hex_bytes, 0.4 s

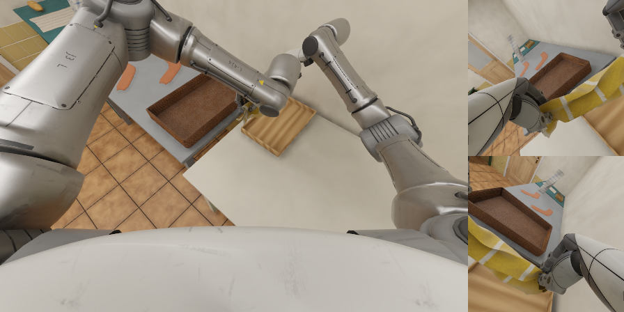R 218 467 639, 5 100 4, -69 0 72, 0, tips 16 37 134, 24 50 134, 6 51 135, -11 51 131. L 61 470 471, 0 100 0, 67 0 -75, 0, tips 19 -49 132, 25 -65 135, 6 -65 135, -11 -61 131. Base. Head 0 60. Camera 739, 0 87 49, 100 0 0

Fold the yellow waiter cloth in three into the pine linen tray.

7F47EB800800800800FFF80080080080080080080080080080080080080A8117FE800800800FFF80080080C80580E7FD800800800800800800811831831800800
